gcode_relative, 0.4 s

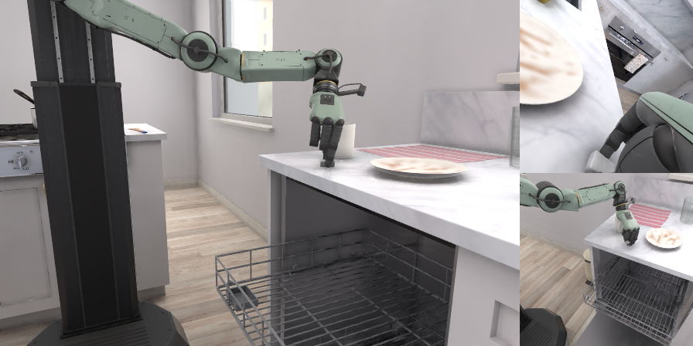R 513 560 935, -5 -7 -100, 86 -51 -1, 9, tips 20 37 149, 21 77 150, 8 53 80, -13 49 71. Camera 1250 48 1082, -89 40 -20, 41 91 0

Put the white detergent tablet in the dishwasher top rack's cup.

G91 G1 X-1.5 Y-8.5 Z34.9 A-0.6 B-0.3 C2.5 S0.0
M100 (middle) 0.1 1.1 -3.3
M100 (ring) 0.0 1.0 -3.2
